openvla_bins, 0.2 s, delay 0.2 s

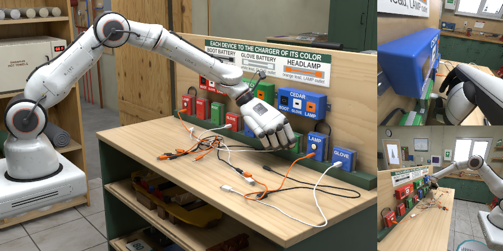R 315 71 1468, 42 78 47, 45 27 -85, 7, tips 24 47 154, 25 88 157, 9 62 105, -14 57 94, -31 55 84. Base. Camera 570, -2 -95 -30

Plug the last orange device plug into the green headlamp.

120 123 125 128 107 116 13 128 128 128 128 128 128 128 128 128 128 128 128 128 128 128 128 128 128
